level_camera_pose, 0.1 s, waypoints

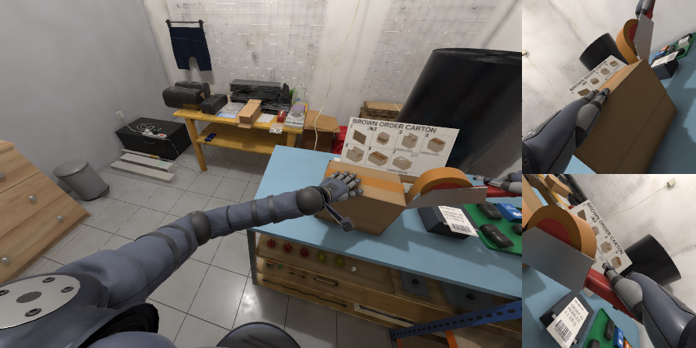R 676 384 315, 25 94 25, 3 -26 96, 0, tips 65 96 80, 21 40 79, 5 41 75, -12 40 69, -28 41 65. L 271 486 385, 35 89 28, -69 45 -57, 30, tips 55 -104 75, 26 -144 96, 4 -154 102, -18 -145 97, -40 -123 85. Base. Head 17 43. Camera 1397, 0 68 73, 100 0 0
R669596329525594525503474596000t500500500i500500500m500500500r500500500l500500500 L568622346535589528431545443030t500500500i500500500m500500500r500500500l500500500 B500500500 E500500

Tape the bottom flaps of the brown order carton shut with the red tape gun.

R672586329542589517499481598000i500501494m500502495r500501496l500500498 L567625346531592525429540442015t502501501i501503503m502508507r501506506 B500500501
